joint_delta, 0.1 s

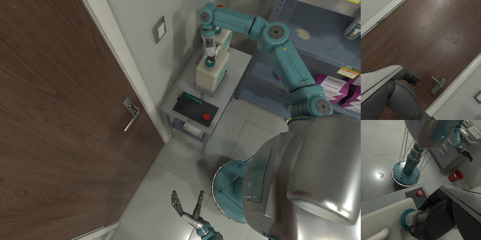R joints 112 56 -111 51 116 -100 -113, 489 -511 324, 4 -34 -94, -33 88 -34, 16, tips 15 25 124, 15 68 125, 7 43 66. L joints -20 48 -20 124 46 21 69, 377 160 261, 35 -93 7, -92 -36 -12, 96, tips 15 12 123, 21 -106 124, 4 -106 125. Torso joints 302. Base. Camera 362 143 1131, 18 -31 -93, -94 -35 -6

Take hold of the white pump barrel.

R509535501525519578774485t502520494i503478493m500500498 L500500501501500499500500 B500500500
